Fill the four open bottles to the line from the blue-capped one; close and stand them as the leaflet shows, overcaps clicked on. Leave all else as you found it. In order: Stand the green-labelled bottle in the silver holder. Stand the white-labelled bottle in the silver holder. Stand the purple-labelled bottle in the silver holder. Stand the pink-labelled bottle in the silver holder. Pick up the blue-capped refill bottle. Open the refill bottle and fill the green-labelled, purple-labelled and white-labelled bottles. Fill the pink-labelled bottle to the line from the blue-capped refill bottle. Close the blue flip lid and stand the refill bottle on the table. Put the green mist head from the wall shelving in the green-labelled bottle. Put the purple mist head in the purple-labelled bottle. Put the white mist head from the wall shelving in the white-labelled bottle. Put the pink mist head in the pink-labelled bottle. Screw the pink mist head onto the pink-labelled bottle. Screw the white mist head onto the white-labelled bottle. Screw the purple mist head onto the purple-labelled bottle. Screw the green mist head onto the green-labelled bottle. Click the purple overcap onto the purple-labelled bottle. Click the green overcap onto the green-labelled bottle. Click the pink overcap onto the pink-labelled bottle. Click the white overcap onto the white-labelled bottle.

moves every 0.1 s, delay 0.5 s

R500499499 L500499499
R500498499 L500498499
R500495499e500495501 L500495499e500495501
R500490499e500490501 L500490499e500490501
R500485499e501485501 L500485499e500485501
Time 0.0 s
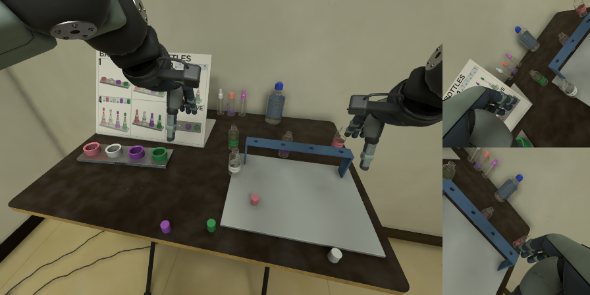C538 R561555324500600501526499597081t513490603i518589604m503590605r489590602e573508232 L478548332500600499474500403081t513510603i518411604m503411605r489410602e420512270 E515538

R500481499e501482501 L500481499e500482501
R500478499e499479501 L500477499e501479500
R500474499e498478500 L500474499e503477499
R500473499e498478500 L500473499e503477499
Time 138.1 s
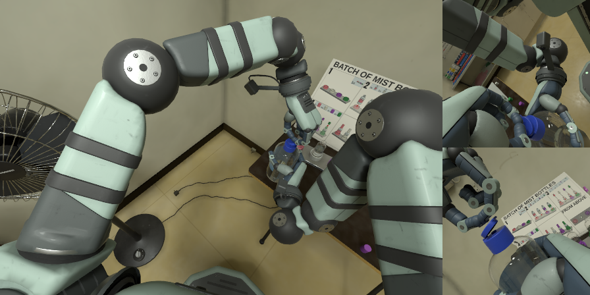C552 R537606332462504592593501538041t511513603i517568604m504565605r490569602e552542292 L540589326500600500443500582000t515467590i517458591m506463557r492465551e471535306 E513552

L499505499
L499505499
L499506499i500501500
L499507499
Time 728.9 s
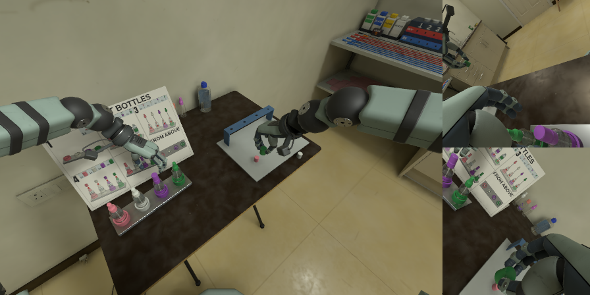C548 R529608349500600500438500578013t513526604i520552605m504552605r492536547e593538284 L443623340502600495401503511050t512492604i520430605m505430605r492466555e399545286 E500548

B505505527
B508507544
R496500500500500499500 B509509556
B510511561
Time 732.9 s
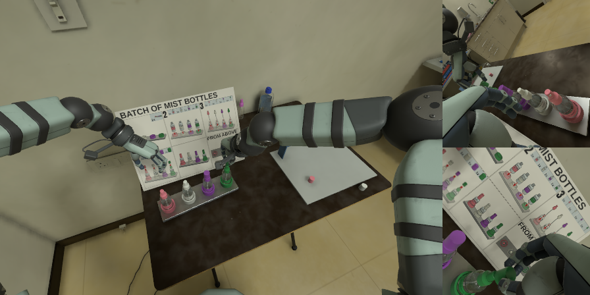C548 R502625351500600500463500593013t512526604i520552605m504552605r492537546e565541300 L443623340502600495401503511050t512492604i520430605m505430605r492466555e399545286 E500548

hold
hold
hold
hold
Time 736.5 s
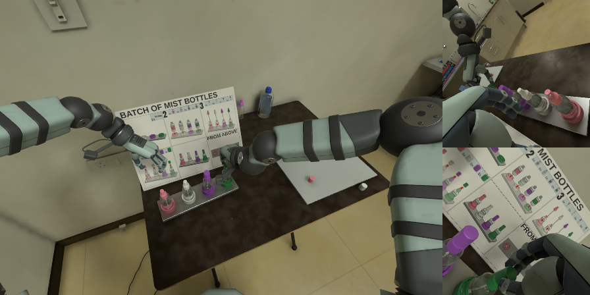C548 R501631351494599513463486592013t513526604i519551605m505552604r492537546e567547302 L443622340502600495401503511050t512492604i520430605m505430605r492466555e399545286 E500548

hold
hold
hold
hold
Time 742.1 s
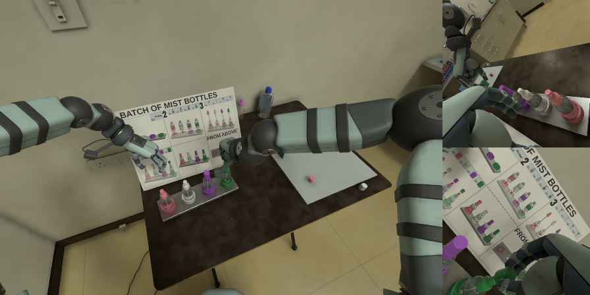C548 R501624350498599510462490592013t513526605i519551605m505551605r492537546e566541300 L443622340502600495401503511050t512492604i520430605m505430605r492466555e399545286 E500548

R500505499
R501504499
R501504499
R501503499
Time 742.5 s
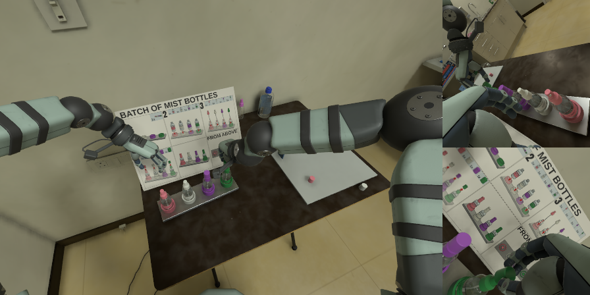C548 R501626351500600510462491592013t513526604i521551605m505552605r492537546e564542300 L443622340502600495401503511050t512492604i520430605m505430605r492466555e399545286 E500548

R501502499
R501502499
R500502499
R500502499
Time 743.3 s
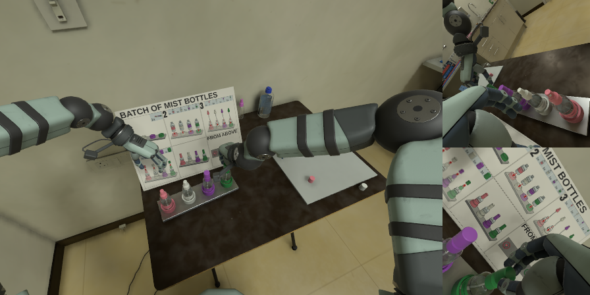C548 R501630351500600510462491592013t513526604i521551605m505552605r492537546e564544301 L443622340502600495401503511050t512492604i520430605m505430605r492466555e399545286 E500548

R501502499
R501503499
R501504499
R501504499
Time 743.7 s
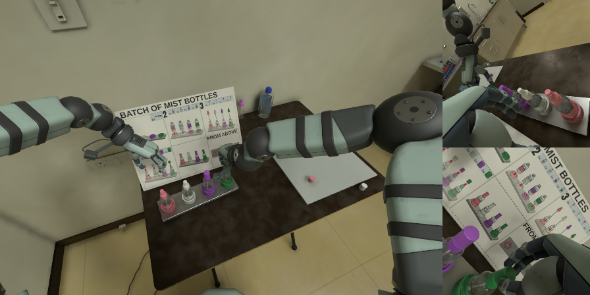C548 R501631351500599510462491592013t513526604i521551605m505552605r492537546e564544302 L443622340502600495401503511050t512492604i520430605m505430605r492466555e399545286 E500548

R501505498
hold
R501499499
Ri498491497
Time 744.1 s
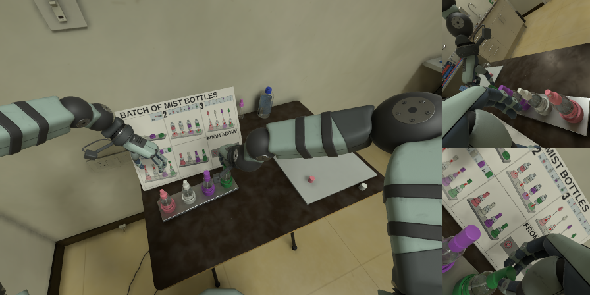C548 R501631351499599510462490592012t513526604i521551605m505552605r492537546e563545302 L443622340502600495401503511050t512492604i520430605m505430605r492466555e399545286 E500548

hold
hold
hold
hold
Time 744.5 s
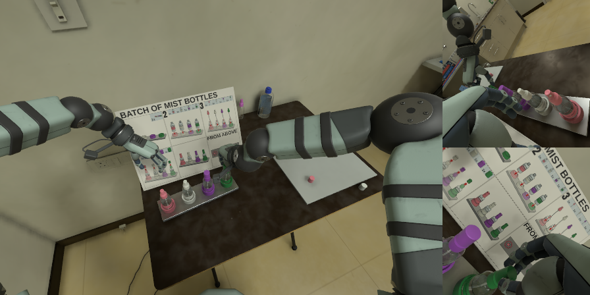C548 R501632351499599510462490592012t513526604i521551605m505552605r492537546e563545302 L443622340502600495401503511050t512492604i520430605m505430605r492466555e399545287 E500548

hold
hold
hold
hold
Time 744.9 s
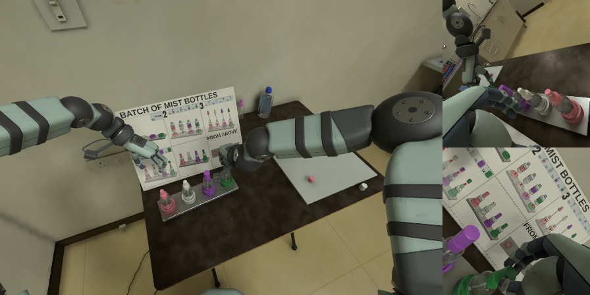C548 R501631351500600510462491592013t513526604i521551605m505552605r492537546e563545302 L443622340502600495401503511050t512492604i520430605m505430605r492466555e399545286 E500548

hold
hold
hold
hold
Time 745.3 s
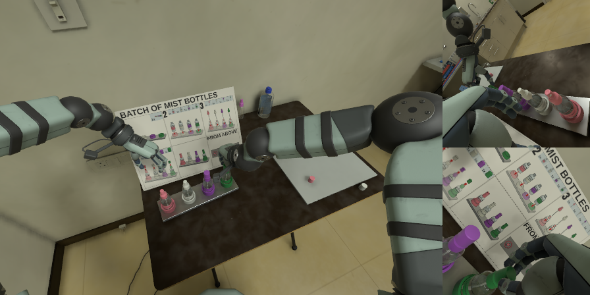C548 R501631351500600510462491592013t513526604i520551605m505552605r492537546e563545302 L443622340502600495401503511050t512492604i520430605m505430605r492466555e399545286 E500548

hold
hold
Rt503513496
hold
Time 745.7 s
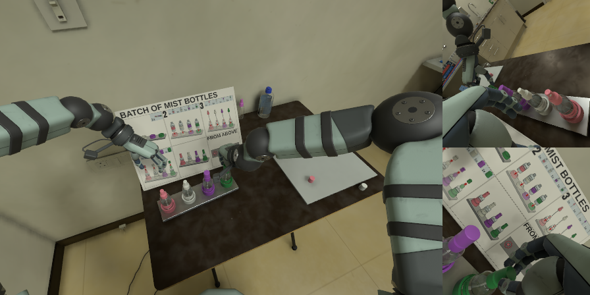C548 R501631351500600510462491592013t513526604i520551605m505552605r492537546e563545302 L443622340502600495401503511050t512492604i520430605m505430605r492466555e399545286 E500548

hold
hold
hold
hold
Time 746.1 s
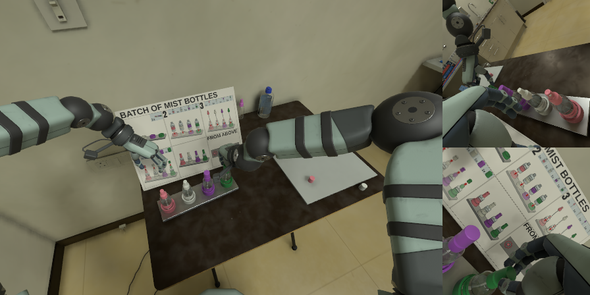C548 R501631351500600510462491592013t513526604i520551605m505552605r492537546e563545302 L443622340502600495401503511050t512492604i520430605m505430605r492466555e399545286 E500548

hold
hold
hold
hold
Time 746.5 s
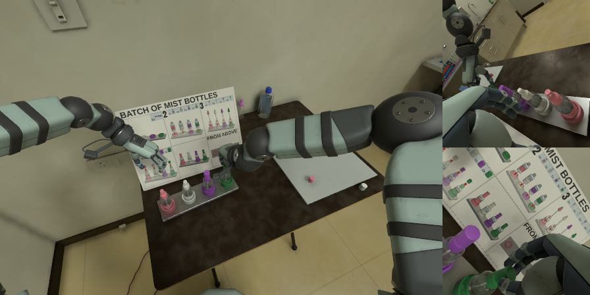C548 R501631351500600510462491592013t513526604i520551605m505552605r492537546e563545302 L443622340502600495401503511050t512492604i520430605m505430605r492466555e399545286 E500548

hold
hold
hold
hold
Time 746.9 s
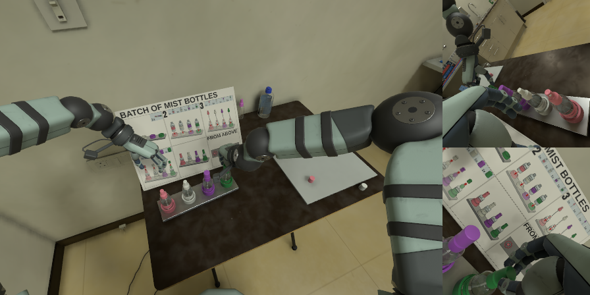C548 R501631351500600510462491592013t513526604i520551605m505552605r492537546e563545302 L443622340502600495401503511050t512492604i520430605m505430605r492466555e399545286 E500548

hold
hold
hold
hold
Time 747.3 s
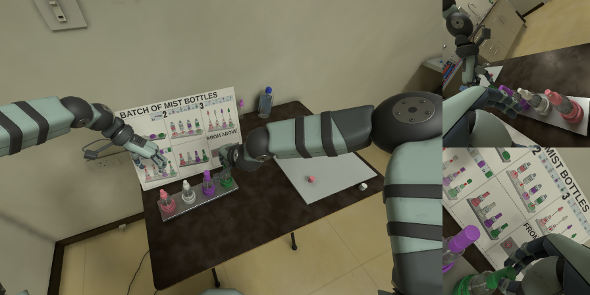C548 R501631351500600510462491592013t513526604i520551605m505552605r492537546e563545302 L443622340502600495401503511050t512492604i520430605m505430605r492466555e399545286 E500548

hold
hold
Ri497490496
hold
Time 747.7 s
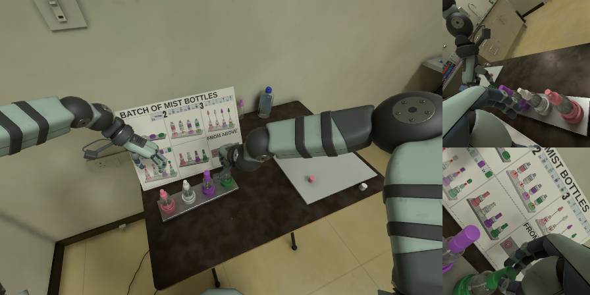C548 R501631351500600510462491592013t513526604i521551605m505552605r492537546e563545302 L443622340502600495401503511050t512492604i520430605m505430605r492466555e399545286 E500548

hold
hold
hold
hold
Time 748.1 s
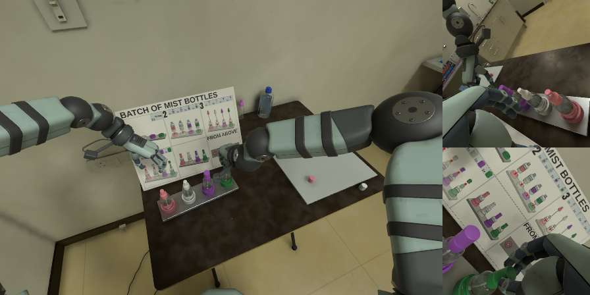C548 R501631351500600510462491592013t513526604i520551605m505552605r492537546e563545302 L443622340502600495401503511050t512492604i520430605m505430605r492466555e399545286 E500548

hold
hold
hold
hold
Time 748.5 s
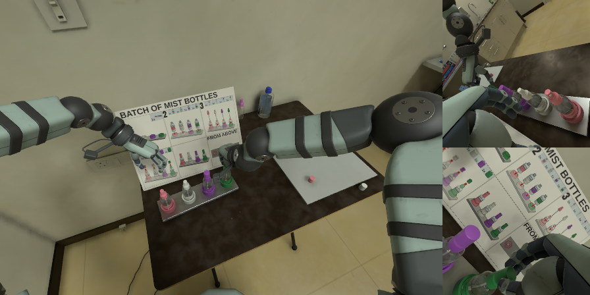C548 R501631351500600510462491592013t513526604i519551605m505552605r492537546e563545302 L443622340502600495401503511050t512492604i520430605m505430605r492466555e399545286 E500548

Ri499491497
hold
hold
hold
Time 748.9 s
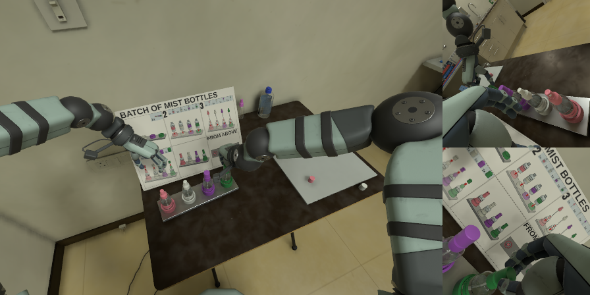C548 R501631351500600510462491592013t513526604i519551605m505552605r492537546e563545302 L443622340502600495401503511050t512492604i520430605m505430605r492466555e399545286 E500548

hold
hold
hold
hold
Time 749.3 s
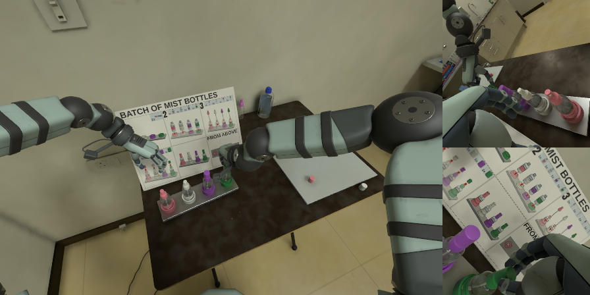C548 R501631351500600510462491592013t513526604i519551605m505552605r492537546e563545302 L443622340502600495401503511050t512492604i520430605m505430605r492466555e399545286 E500548

hold
hold
hold
hold
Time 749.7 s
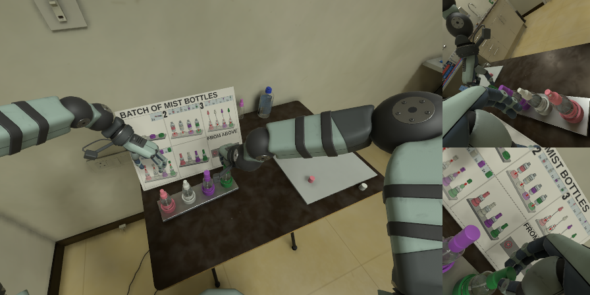C548 R501631351500600510462491592013t513526604i519551605m505552605r492537546e563545302 L443622340502600495401503511050t512492604i520430605m505430605r492466555e399545286 E500548

hold
R501500498t501510498i499493498m500495498 L490496492500491501500
Rt500504499i500497499m500498499 L478493484501482501500
Rt501500500i500501500m500501500 L470491477501476501500
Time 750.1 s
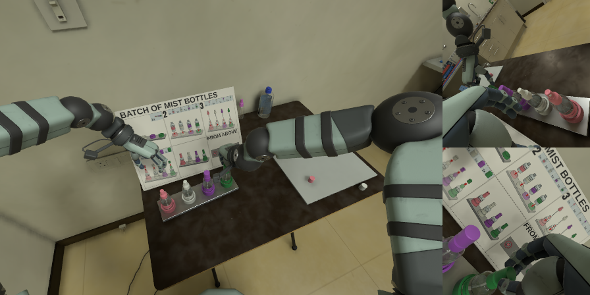C548 R501631351500600510462491592013t513526604i519551605m505552605r492537546e563545302 L443622340502600495401503511050t512492604i520430605m505430605r492466555e399545286 E500548

R500499498t501500500 L466490475501473501500
Rt500499500m500501500 L465489475501472501500
Ri500501500m500501500 L466489475500472501500
R501499500t500497500i500503500m500503500 L467489475500472501500e473533451
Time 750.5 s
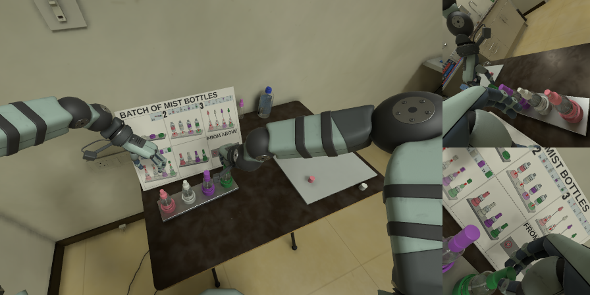C548 R501631351499600510462491592013t513526604i519551605m505552605r492537546e563544302 L441622339502600495400502506050t512492604i520430605m505430605r492466555e396545283 E500548

R502496499t500493500i500508500m500508500r500499502 L468490475500472501500e477549456
R508484498500498500500t500490500i500510500m500511500r500499504 L468490475500473502500e484556465
R517476498499496500500t500489500i500511500m500511500r500499504 L468490475500473502500e492554472
R538488499499490500500t500489500i500511500m500511500r500499505 L470490477500475502500e498541478
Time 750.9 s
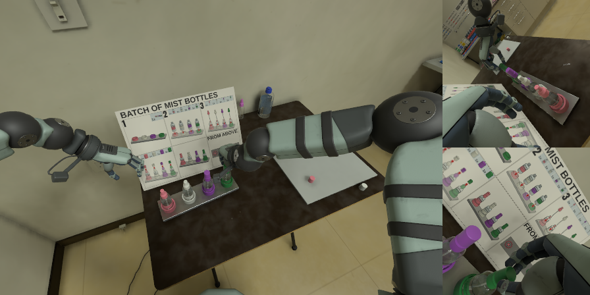C548 R501631351500600510462491592016t513524604i519553605m505553605r492537546e564544302 L428618330502600498405501468050t512492604i520430605m505430605r492466555e381548263 E500548

R557507500498484500500t500493500m500507500r500499504 L475491480500479502500e500524484
R567518501497482500500r500499504 L486494488499487502500
R567520502497482500500
R564520502498482500500
